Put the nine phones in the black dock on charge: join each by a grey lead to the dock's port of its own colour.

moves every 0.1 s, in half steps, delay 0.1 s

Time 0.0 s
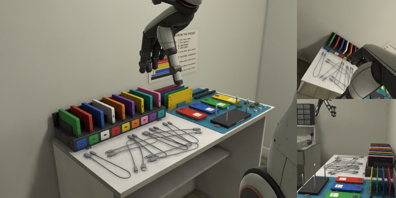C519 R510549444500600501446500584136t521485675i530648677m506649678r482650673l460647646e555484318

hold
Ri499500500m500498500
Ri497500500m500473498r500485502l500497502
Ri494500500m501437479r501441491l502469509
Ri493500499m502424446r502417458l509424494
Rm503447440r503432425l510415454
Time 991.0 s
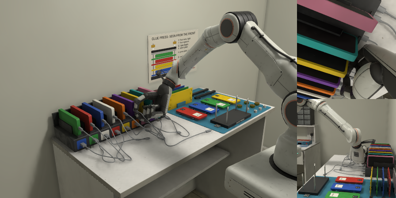C519 R485620542412513455516599497000t523553653i527579656m509564589r485561580l469559572e578523489

Rt505517492i503483490
Rt504512495i502487493m500501499r500501498l500501499
Rt504509496i502491495
Ri502490495m500500499r500501499
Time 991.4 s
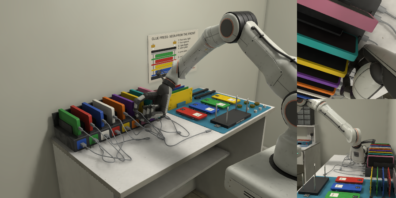C519 R485620542412513455516599497000t523553654i526579656m509564589r485561579l469559572e578523489

Rt503508497i501492496
Rt501503499i500497499
R502498498t499500500i500501500m500500501r500499500
Rt500499500i500501500
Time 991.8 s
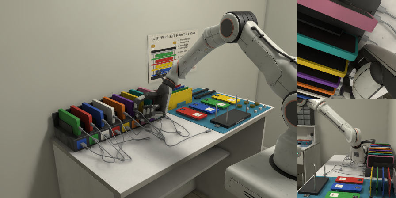C519 R485620542412513455516599497000t524551654i526579656m509564588r486562578l468560571e578523489

Rt500499500i500502500
Rt500498499i500502499r500501500
Rt500496499i499506499m500499502r500500502l500499502
Rt501495500i499507500m500499508r500498506l500498504
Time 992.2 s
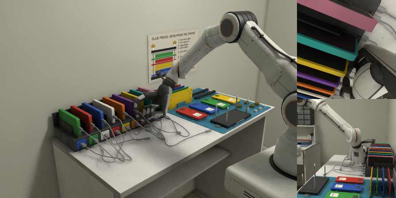C519 R485620542412514455516599497002t523549654i526581656m509565589r486561579l468560571e578523489

Rt501498501i499507501m500499508r500497510l501497508
Ri499505501m500500509r500499506l502496506
Ri499504501m500501505r500500503l502498506
Rm500500503r500500503l501499505
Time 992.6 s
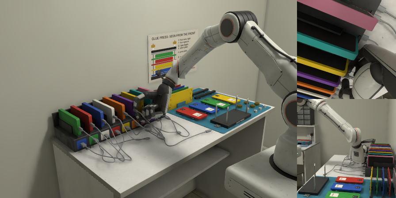C519 R484619542412514455517599498008t524546654i525587656m509563598r486559588l469556579e578523489

Rm499500503l500501504
Rr500500503l500500503
R506500500500500500500m500500503r500500503
R510500501504500494500r500499502
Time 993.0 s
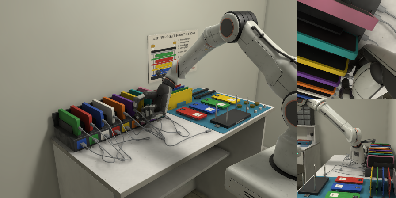C519 R484619542412514455517599498008t524546654i525588657m509563602r486559591l469556584e578523489

R516498503511500491500i500501500m500500502r500499502
R523496508513500487500m500499502r500499501
R529492510513500487500
R535480513511500487500
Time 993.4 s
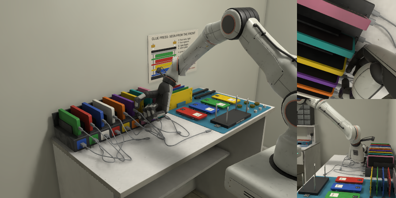C519 R487620543413522456523597503008t524546654i525589657m509562604r486558593l469555585e578520486

R537472511509500487500i500498500
R532470505507502485500
R526476498504508478500
R525478490500512472500
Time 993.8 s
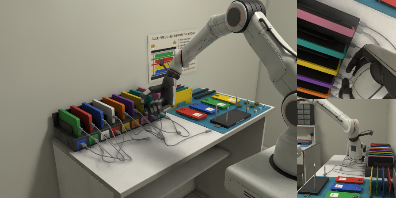C519 R495616546415534459533594510008t524546654i525588657m509562605r486557594l469555585e581513482

R525480484501514468500
R528486480501516466500
R530494476501516466500
R532500474499516466500
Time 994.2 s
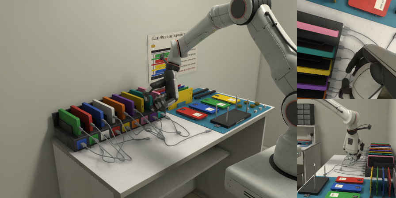C519 R501613544421552469554584506007t524546654i525588657m509562605r486557594l469555585e581507475

R532504474499518468500
R532508476499518468500
R532508476499520468500
R534510477499520468500
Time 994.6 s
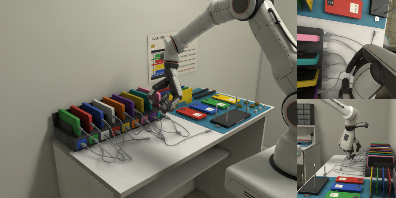C519 R508615539432570479572569497007t524546654i525588657m509562605r486557594l469555585e580504470

R534514477498520470500
R534516477498522470500
R532518476498524470500
R530520478498524470500
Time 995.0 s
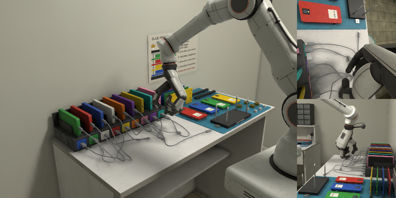C519 R516618535446584488584552484007t524546654i525588657m509562605r486557594l469555585e578503468

R530522478496524470500
R528522478496526472500
R526522482496526474500
R526524482496526474500
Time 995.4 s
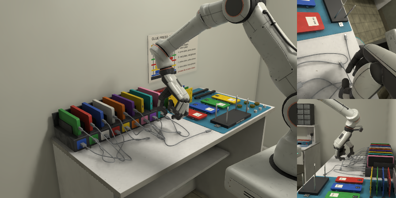C519 R523623531464593495588533467007t524546654i525588657m509562605r486557594l469555585e574506469

R523524484496526474500
R519522485494528475500
R515520491494530479500
R512522495496530480500
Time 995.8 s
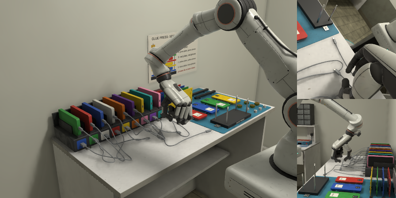C519 R529629528481598498584515448007t524546654i525588657m509562605r486557594l469555585e569512473

R508522497495530482500
R502520500495524488500
R500518502497518492500
R502510500498510496500
